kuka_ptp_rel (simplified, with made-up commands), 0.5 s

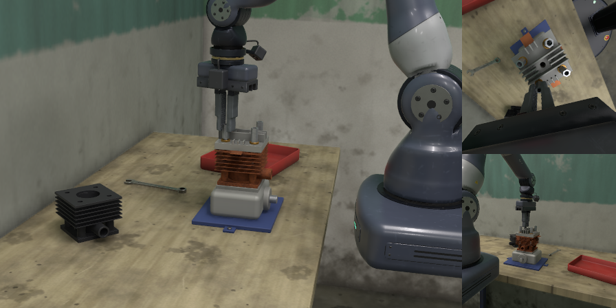R joints 12 25 99 0 56 -84, 440 -81 953, 0 0 -100, -95 31 0, 11. Torso joints 490. Base. Camera 203 1101 1238, 18 -94 -27, -98 -20 3

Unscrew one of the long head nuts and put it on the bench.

PTP_REL {A1 0.06, A2 0.09, A3 -0.20, A4 0.12, A5 0.27, A6 -48.63}
GRIP(0.0)
